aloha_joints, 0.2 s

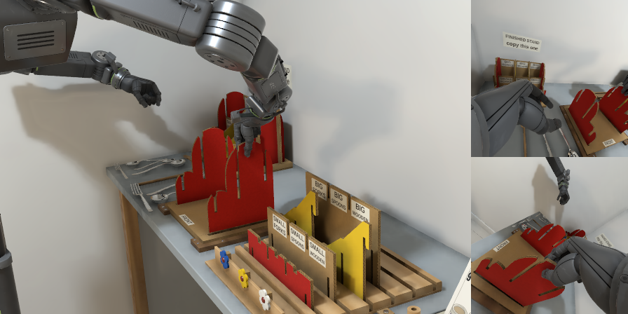R joints 61 52 -96 90 119 -31 -70, 474 -160 179, 5 13 -99, 20 97 14, 0, tips 12 34 104, 20 46 106, 5 46 106, -8 36 47, -18 35 43. L joints 10 52 -20 80 115 -52 -13, 482 285 222, -17 -79 -59, -98 17 5, 14, tips 13 -21 105, 13 -57 106, 5 -37 62, -8 -34 55, -18 -33 50. Torso joints 931. Base. Camera -339 -1271 612, 55 78 -31, 80 -59 -6
[0.177, 0.910, -0.358, 1.401, 2.000, -0.913, -0.227, 0.17, 0.013, -0.021, 0.105, 0.013, -0.057, 0.106, 0.005, -0.037, 0.062, -0.008, -0.034, 0.055, -0.018, -0.033, 0.050, 1.070, 0.912, -1.673, 1.573, 2.073, -0.546, -1.230, 0.00, 0.012, 0.034, 0.104, 0.020, 0.046, 0.106, 0.005, 0.046, 0.106, -0.008, 0.036, 0.047, -0.018, 0.035, 0.043, 0.931, 0.000, 0.000, 0.000]

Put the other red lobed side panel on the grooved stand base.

[0.177, 0.910, -0.358, 1.401, 1.999, -0.913, -0.228, 0.18, 0.013, -0.021, 0.105, 0.013, -0.057, 0.105, 0.006, -0.036, 0.063, -0.009, -0.034, 0.055, -0.018, -0.032, 0.050, 1.057, 0.911, -1.666, 1.569, 2.079, -0.540, -1.246, 0.00, 0.016, 0.062, 0.088, 0.016, 0.031, 0.098, 0.004, 0.028, 0.096, -0.008, 0.036, 0.047, -0.018, 0.035, 0.043, 0.931, 0.000, 0.000, 0.000]
